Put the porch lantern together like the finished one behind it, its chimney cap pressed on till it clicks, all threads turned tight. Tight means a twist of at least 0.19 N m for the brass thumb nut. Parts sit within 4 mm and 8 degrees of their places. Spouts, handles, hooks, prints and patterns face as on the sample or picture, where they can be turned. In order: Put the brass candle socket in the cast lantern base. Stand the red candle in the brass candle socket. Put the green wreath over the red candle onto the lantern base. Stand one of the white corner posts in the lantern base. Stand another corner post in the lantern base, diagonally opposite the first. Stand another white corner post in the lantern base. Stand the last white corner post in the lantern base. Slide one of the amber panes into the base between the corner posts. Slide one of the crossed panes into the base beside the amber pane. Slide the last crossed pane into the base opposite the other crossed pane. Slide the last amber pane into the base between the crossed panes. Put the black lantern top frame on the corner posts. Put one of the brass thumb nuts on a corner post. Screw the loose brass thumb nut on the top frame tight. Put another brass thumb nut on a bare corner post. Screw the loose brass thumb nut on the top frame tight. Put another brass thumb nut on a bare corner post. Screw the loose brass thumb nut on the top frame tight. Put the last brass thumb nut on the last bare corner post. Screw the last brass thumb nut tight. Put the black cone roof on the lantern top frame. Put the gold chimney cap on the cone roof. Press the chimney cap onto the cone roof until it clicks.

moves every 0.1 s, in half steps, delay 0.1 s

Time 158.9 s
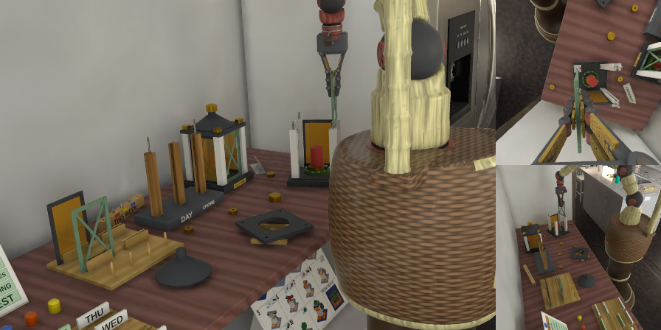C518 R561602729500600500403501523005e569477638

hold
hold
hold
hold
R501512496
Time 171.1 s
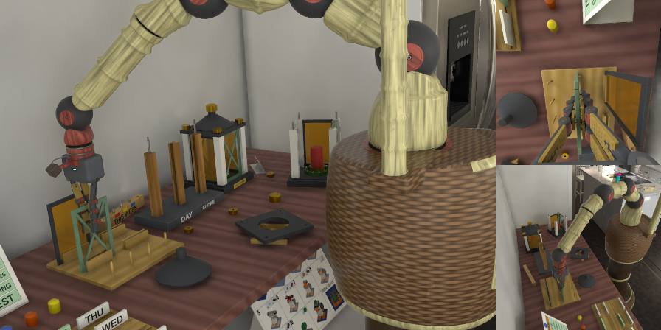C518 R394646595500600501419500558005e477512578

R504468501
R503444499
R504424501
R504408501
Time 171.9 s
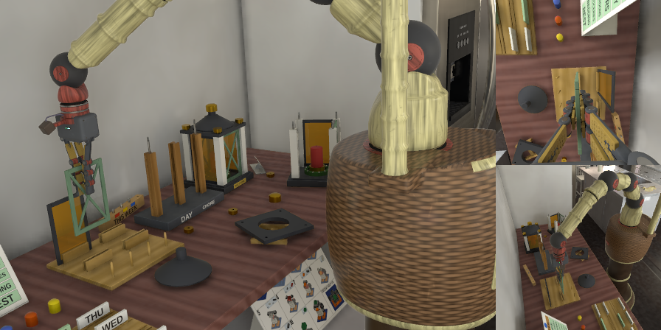C518 R394619595500600501419499558005e484497577

R512402508
R529412525498498499500
R550428547498496499500
R567444565498494499500
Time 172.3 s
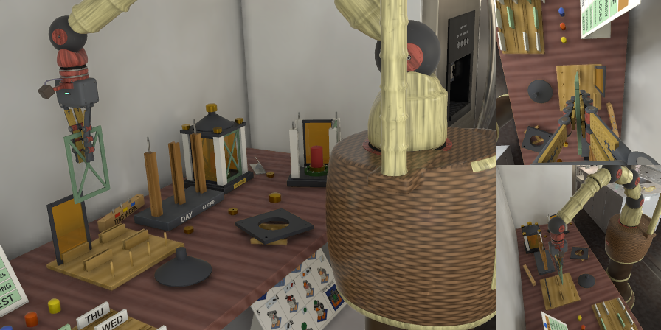C518 R398600598500600500418500557005e490485577

R574450573500494500500
R575456574501494498500
R574458573501494498500
R572458572501494498500
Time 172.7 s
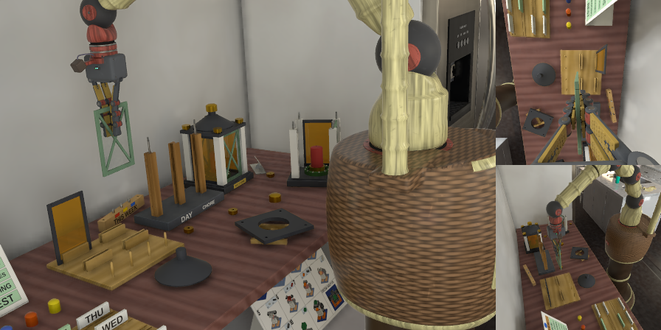C518 R413590614500600500416500554005e502475583

R574456573501494498500
R575458574501494498500
R575460574501494498500
R577468575501494498500
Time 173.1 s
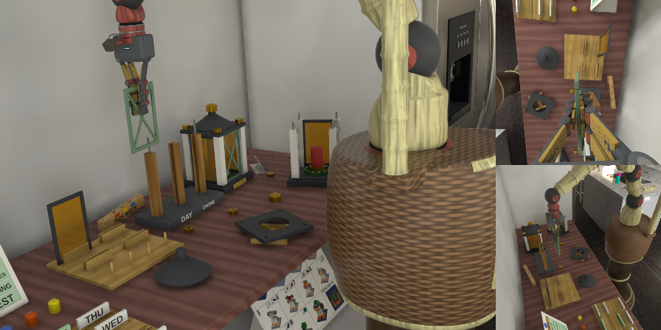C518 R428582630500600500413500550005e513467588

R577476575500494500500
R579488576498492499500
R579498579501492498500
R579508579501494498500
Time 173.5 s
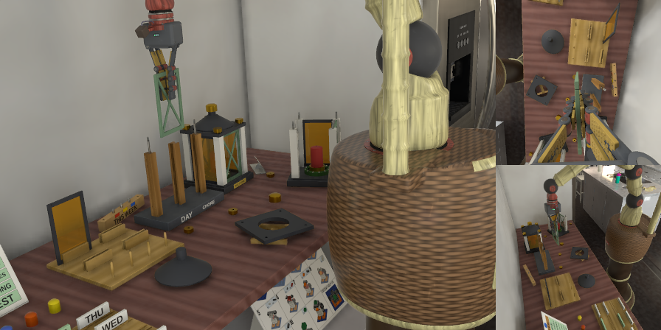C518 R444578647500600499411500545005e523462593

R577508578501494498500
R577508578501494498500
R580510577501494498500
R580510577501494498500
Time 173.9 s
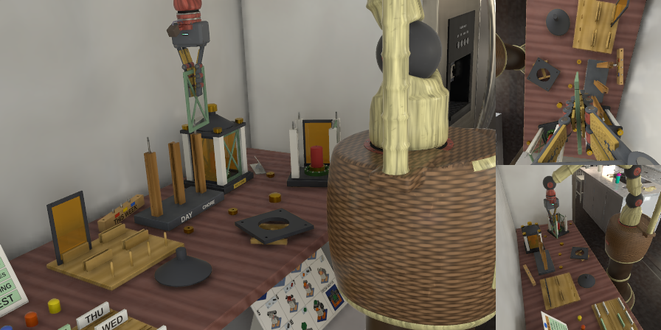C518 R460581664500600499409501541005e529462600

R579510576502494501500
R577510578502494501500
R579510576501494498500
R579510576501494498500
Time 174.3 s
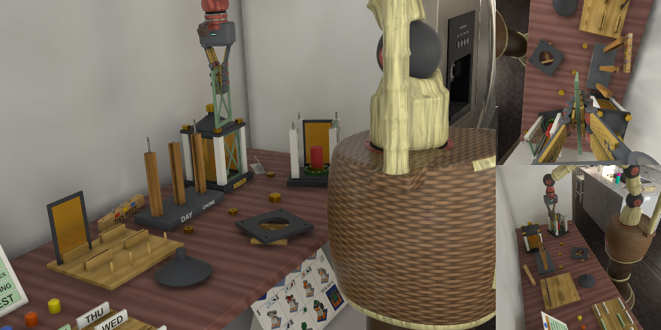C518 R477584681500600499407500537005e535463608

R577512575501494498500
R576510577503494499500
R577510575503494499500
R577508575503494499500
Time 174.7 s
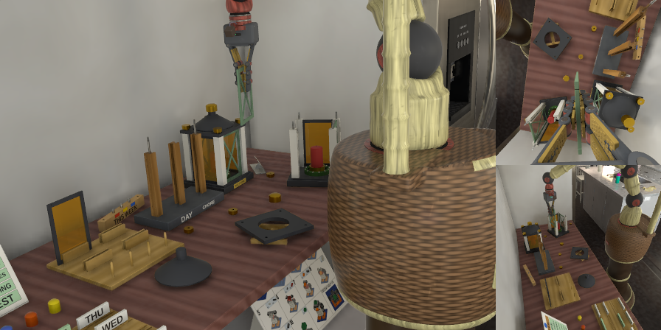C518 R493587698500600499405500532005e540467617

R575510574501494498500
R574508576501494498500
R575510574501494498500
R575510571503494499500
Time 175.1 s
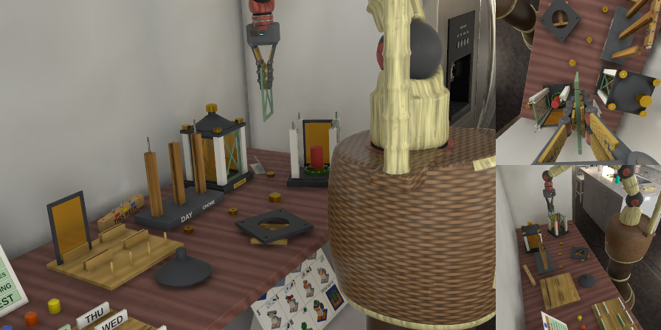C518 R510590716500600499404501528005e546472628

R572508569503494499500
R564506562
R552506551501496498500
R537502535
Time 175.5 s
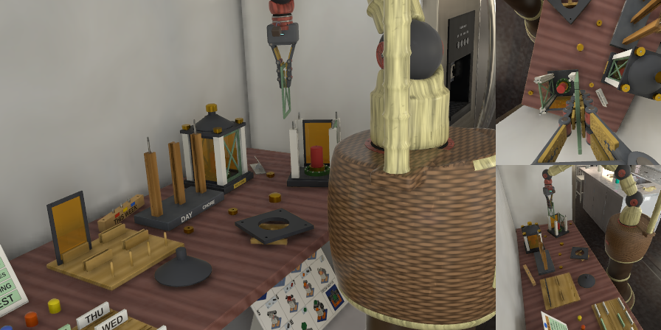C518 R525593731500600499403501524005e552479638

R522498518503498499500
R509496504
hold
R499496497500500500500
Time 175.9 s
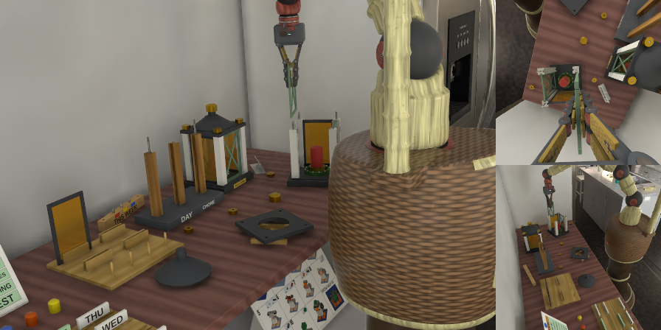C518 R529593735501600500403501523005e554481641

hold
hold
R501496496
hold
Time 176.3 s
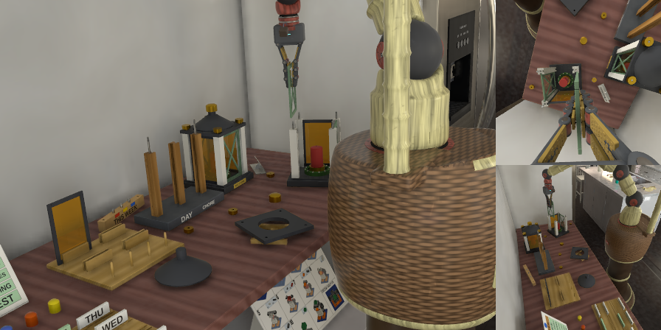C518 R529593736501600500403501523005e554482641

R500494490
hold
hold
hold
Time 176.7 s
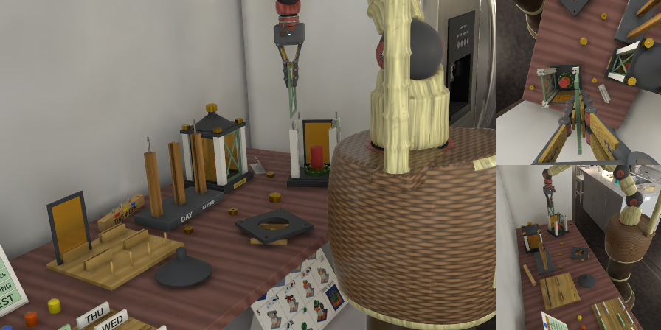C518 R529593735501600500403501523005e554481641

R499496497
hold
hold
hold
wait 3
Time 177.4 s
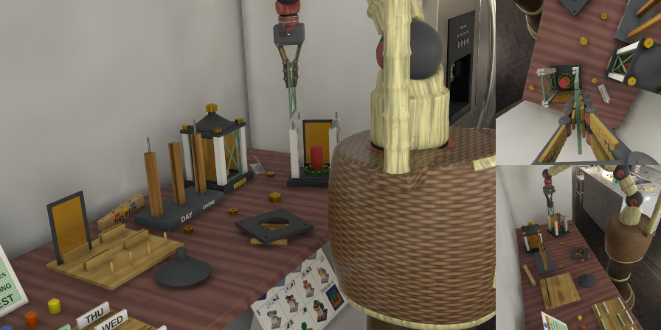C518 R529593735501600500403501523005e554481641

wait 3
R506498499
R512502501
R513510502
R510518500
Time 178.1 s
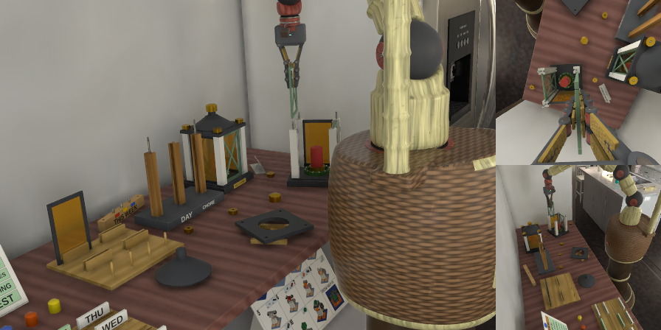C518 R530594735501600500403501523005e554482641

R506522499
R502520497
R499516497
R501512496
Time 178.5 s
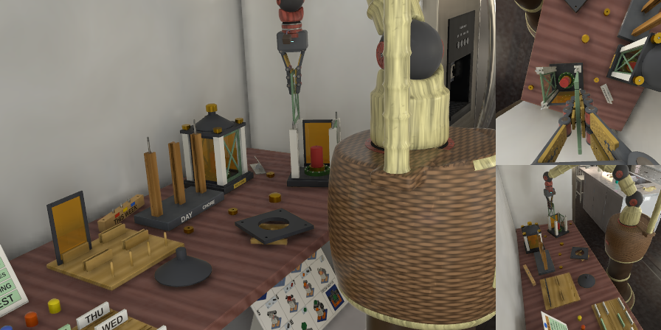C518 R531600736501600500403501523005e555484643

R501508496
R501504496
R499504497
R499504497
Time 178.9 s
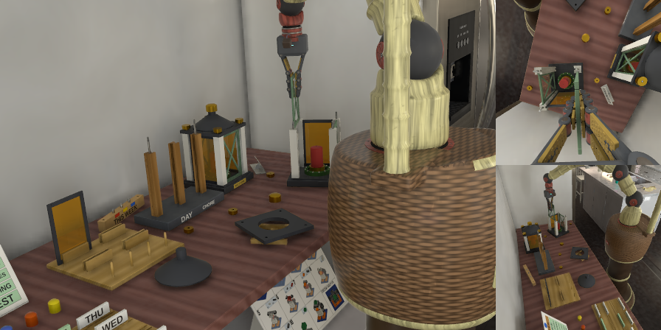C518 R531602736501600500403501523005e554485644

hold
hold
hold
R503510495
R503530495
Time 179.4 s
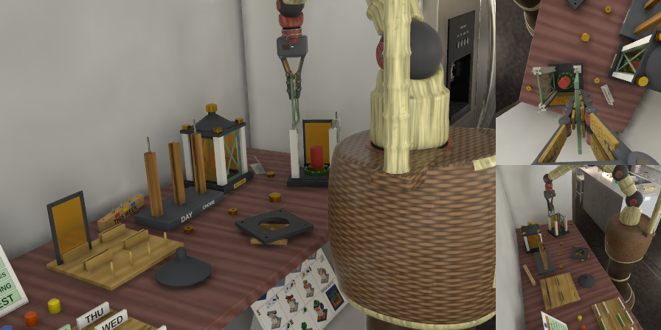C518 R531603736501600500403501523005e554486644

R501550496
R499562497
R499570497
R501574496
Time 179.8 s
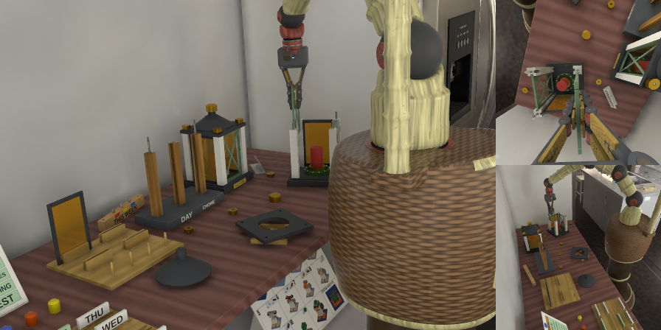C518 R531614736501600499403501523005e554491647

R502574497
R502574497
R501568496
R501558496
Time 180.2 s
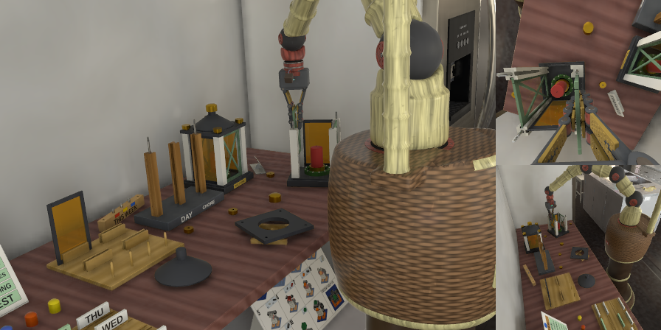C518 R531631736501600499403501523005e553501652

R499540497
R499524497
R499516497
R501512496
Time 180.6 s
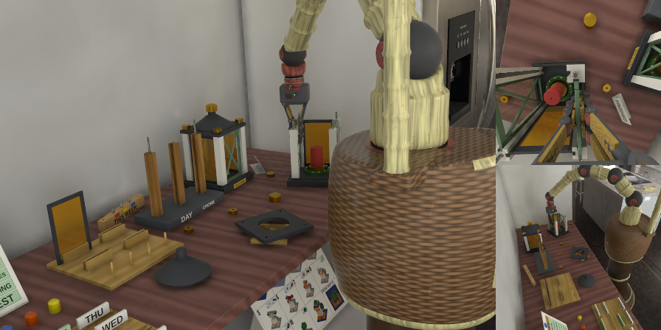C518 R531641736501600500403501523005e552507654

R502506497
R502500497
hold
hold
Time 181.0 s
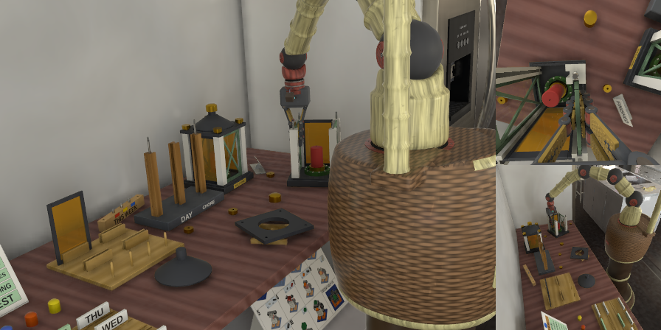C518 R531643736500600500403500523005e552509655

R501500496500500500513
hold
hold
hold
hold
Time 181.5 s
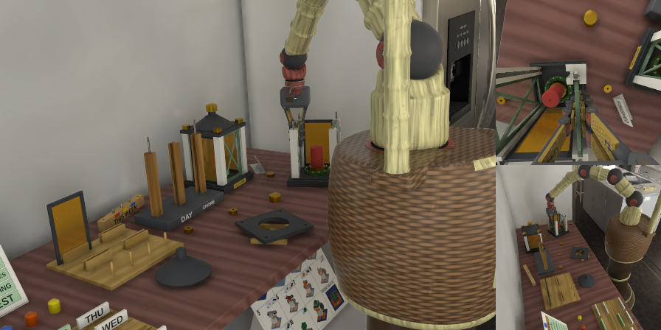C518 R531644736500600500403500523009e552509655

hold
hold
hold
hold
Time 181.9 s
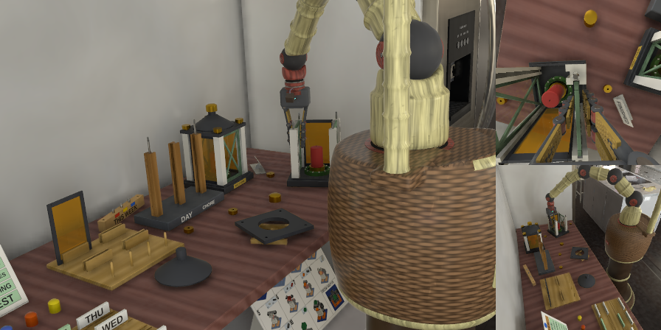C518 R531644736500600500403500523019e552509655

R499478497
R499456497
R499430497
R502416494
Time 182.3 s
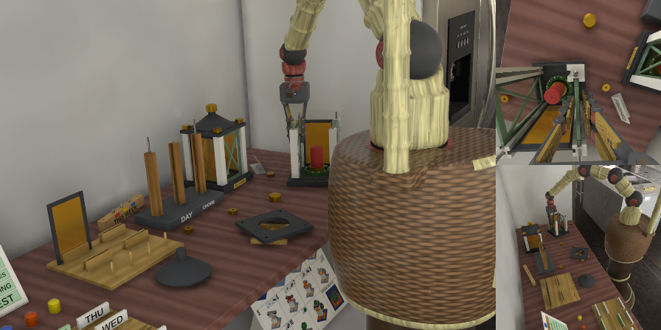C518 R531638736500600500403500523019e552506654

R502406497
R501408496
R490408490
R476412479
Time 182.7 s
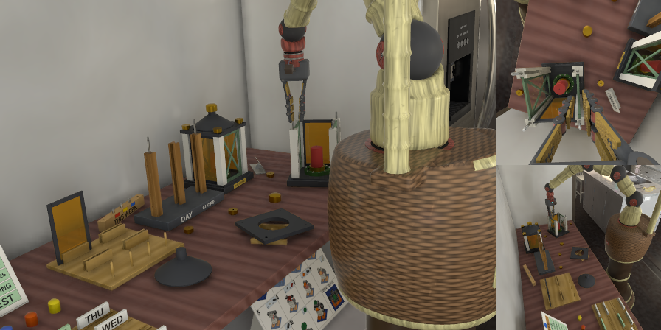C518 R531619735500600500403500523019e553495649

R452436457500504500500
R428464438500506500500
R416482428498506499500
R414484428498506499500
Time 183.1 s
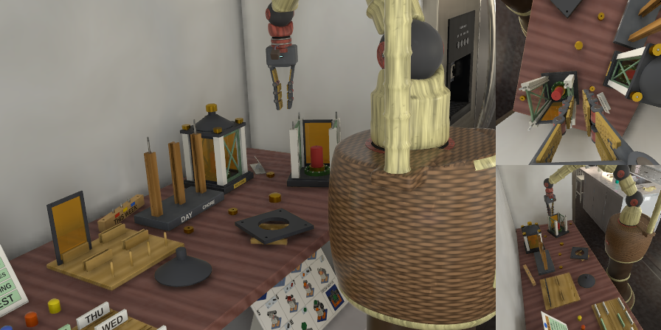C518 R519608726500600500403500526019e550484640

R418484429499506502500
R420484430499504502500
R419484427499506502500
R416484428499506502500
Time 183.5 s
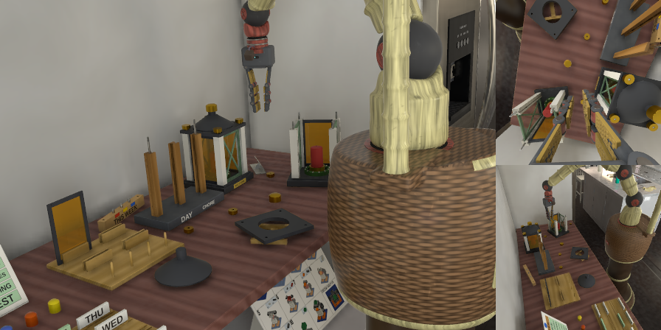C518 R501605711501600500404501530019e542479632

R418484429500506500500
R418486429500506500500
R415484429499506502500
R418484429
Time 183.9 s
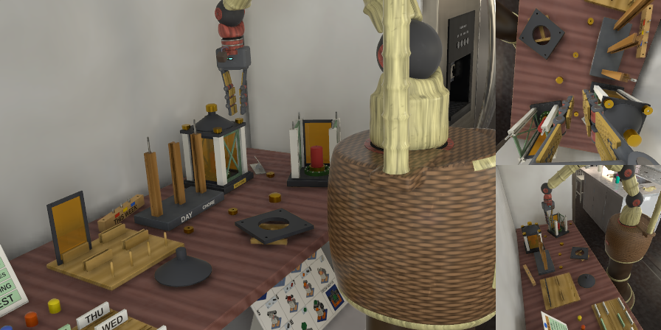C518 R483603695501600501406501534019e534475623

R418484429499504502500
R418484429499506502500
R418484429499506502500
R420486430499506502500
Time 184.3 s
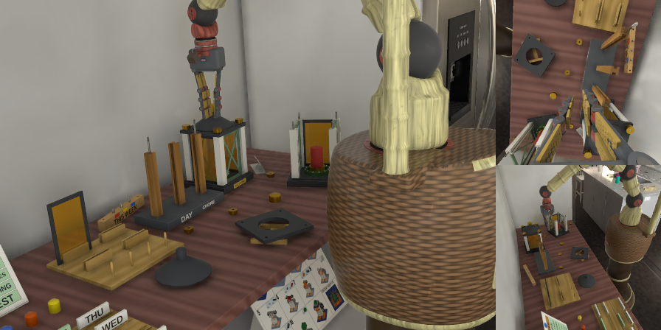C518 R464600680501600500407500538019e526474615

R420486430499506502500
R418486432499506502500
R418486432499506502500
R420488430499506502500
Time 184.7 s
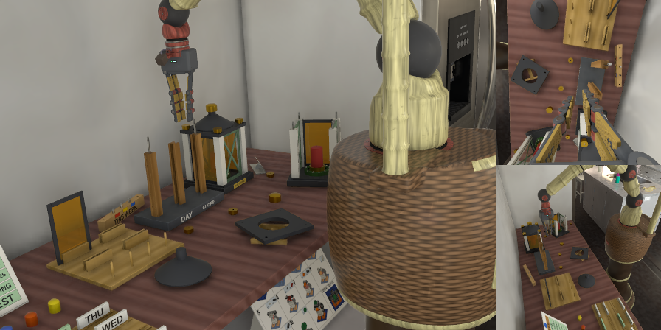C518 R446598665501600500409500542019e518474608

R420490430500506500500
R418492432500506500500
R420496433499506502500
R423502432
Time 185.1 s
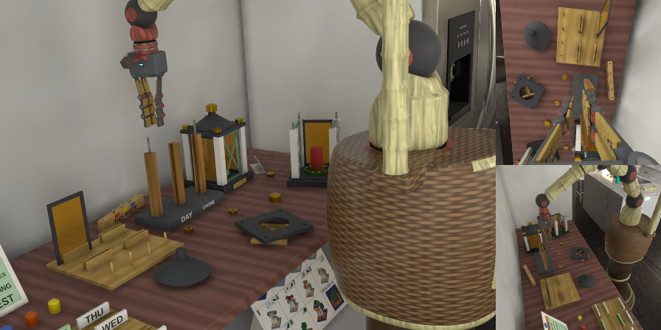C518 R428596650501600501411501546019e509477601

R423510432499504502500
R422516434499506502500
R423528435499506502500
R425536436499506502500
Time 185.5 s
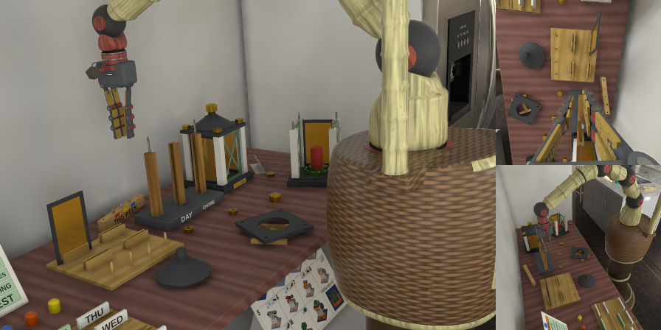C518 R410600635501600500413501550019e498484595

R427540437501506503500
R428542438501506503500
R430542439499506502500
R430544439499506502500
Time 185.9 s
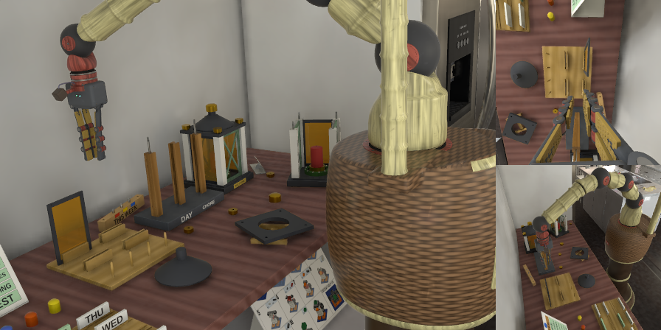C518 R393609621502600500415501553019e487496590

R433542442501506503500
R440538446501504503500
R454526461499504504500
R472516473
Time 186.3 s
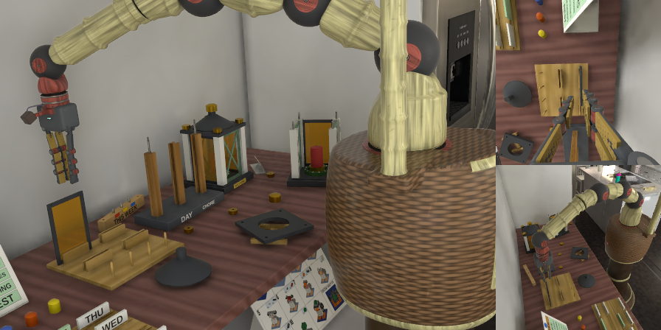C518 R379619609502600501418501557019e476512584

R491502489
hold
R504494501
hold
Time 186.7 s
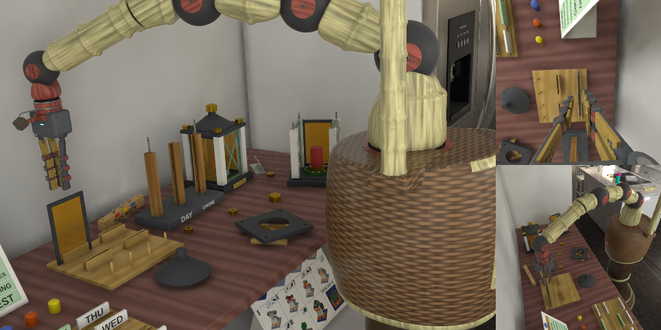C518 R376621606500600500418500557019e474516583

R503498499500500500500
hold
hold
hold
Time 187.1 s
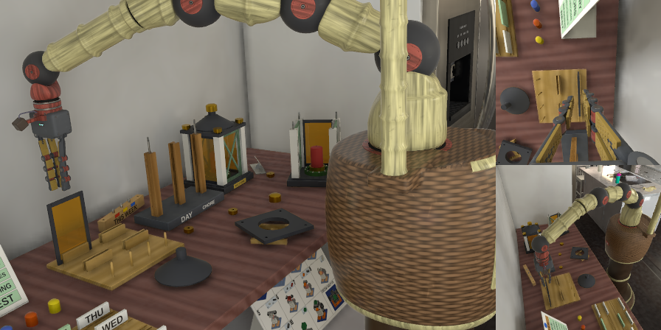C518 R375621606500600500418500557019e474517583

hold
hold
R506494502
R508494503
R508494503
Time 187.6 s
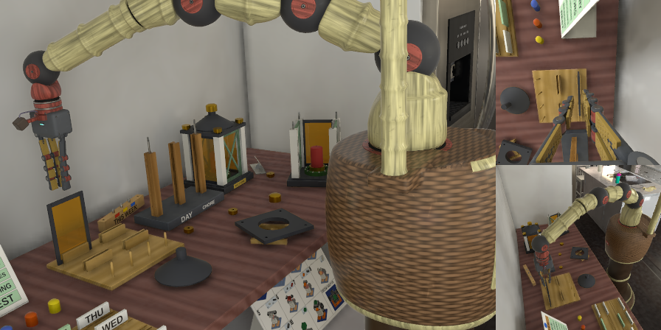C518 R376621607500600500418500557019e474516583

hold
hold
hold
R507514505
R507534507500502500500
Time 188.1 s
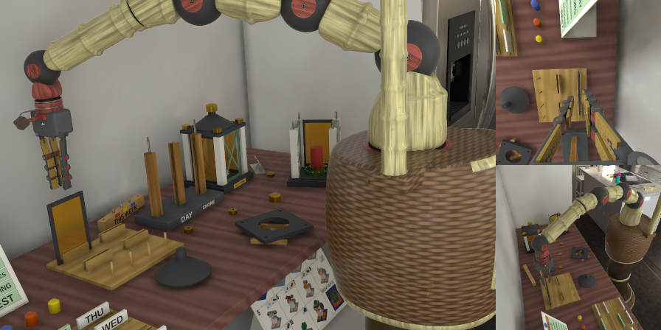C518 R376621607500600500418500557019e474516583

R507556507
R505566503
R504572501
R504566498
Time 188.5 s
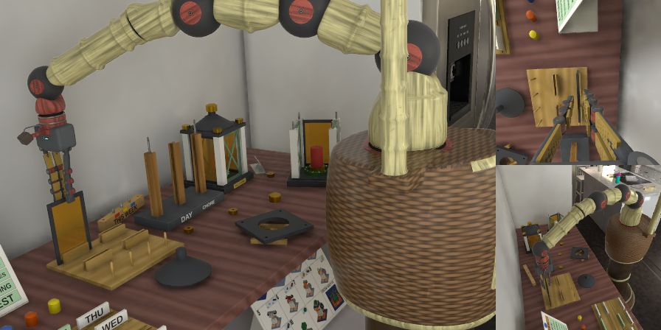C518 R376632608501600500419501558019e472523584

R506554499
R506538499
R506516502
R507502500
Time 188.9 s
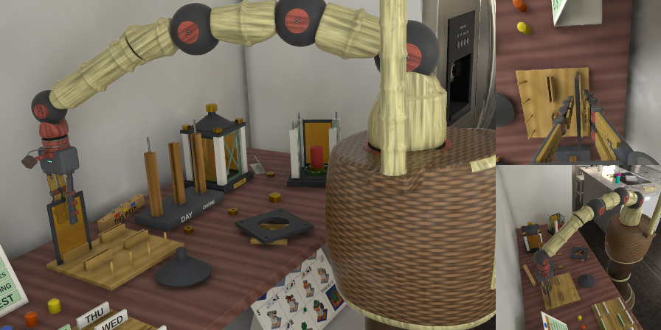C518 R376645608501600500419501558019e471532584

hold
hold
R503496499500500500481
hold
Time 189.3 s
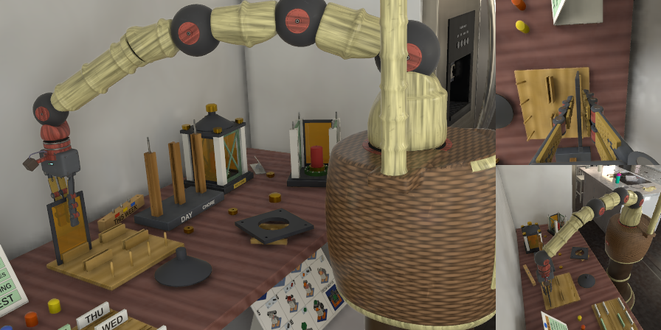C518 R377646608501600500419500558019e471532585

hold
hold
hold
hold
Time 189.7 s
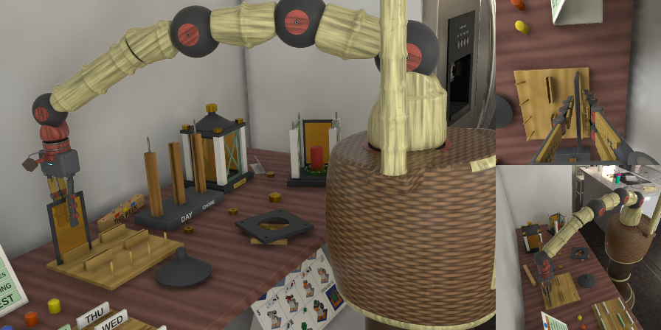C518 R376646608501600500419500558019e471533585

hold
hold
hold
hold
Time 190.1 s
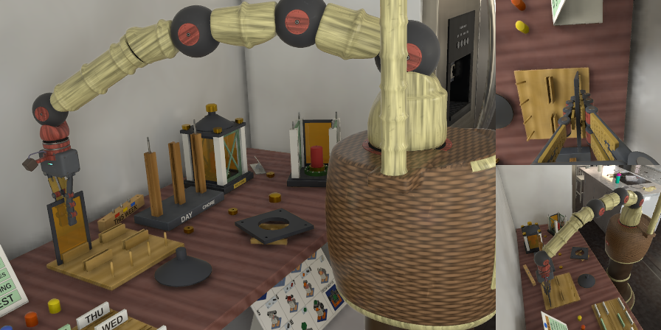C518 R376646608501600500419500558005e471533585

hold
hold
R506492499
R506478499
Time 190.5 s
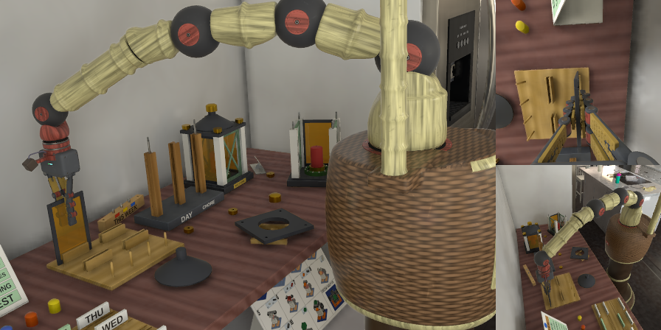C518 R376646608501600500419501558005e471533585

R504456501
R506428502
R511410502
R526402511500506500500
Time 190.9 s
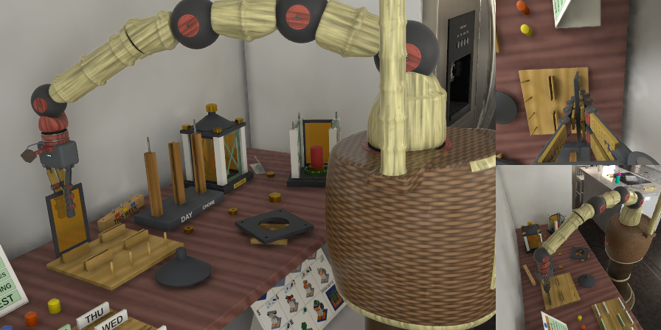C518 R376638608500600500419500558005e472526584

R542402524500510500500
R555406536500514500500
R565416540498516499500
R568420542498516499500
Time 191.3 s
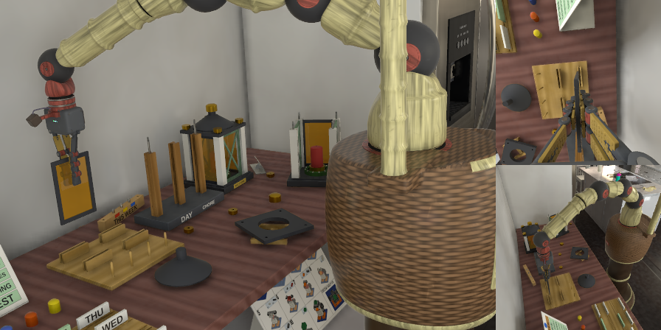C518 R384618613500600501423499563005e479507586

R568420542499518497500
R568418542499518497500
R568420542501518498500
R568418542501516498500
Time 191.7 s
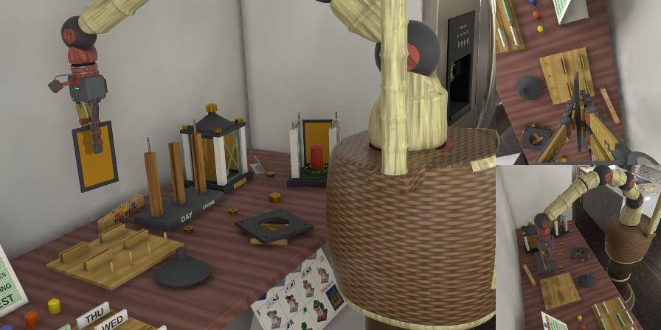C518 R398602622500600500431500573005e490490589

R570418543499516497500
R575426547498518499500
R578434549500518500500
R585450554501518498500
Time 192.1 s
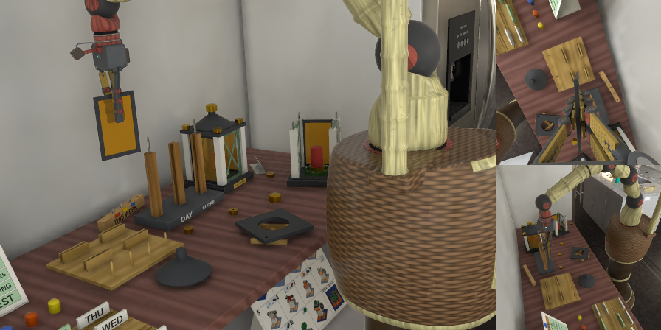C518 R412585631500600500441500581005e503476591

R589464557499518497500
R592480556498518499500
R593490559500518500500
R594498560501518498500
